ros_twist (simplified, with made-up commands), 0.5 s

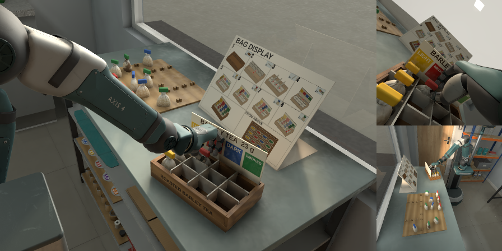R 171 -521 96, 6 -33 -94, 18 -92 34, 18, tips 15 30 124, 21 64 125, 4 64 125. Base. Camera -340 -110 642, 68 -46 -57, -53 -85 5

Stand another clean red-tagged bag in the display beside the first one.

twist: {linear: {x: 0.004, y: 0.014, z: 0.076}, angular: {x: 0.01, y: -0.01, z: 0.00}}
gripper: {position: 0.039}
thumb: {thumb_x: 0.000, thumb_y: -0.021, thumb_z: 0.000}
index: {index_x: 0.000, index_y: 0.020, index_z: 0.000}
middle: {middle_x: 0.000, middle_y: 0.020, middle_z: 0.000}
cmd_vel: {linear: {x: 0.000, y: 0.000}, angular: {z: 0.000}}
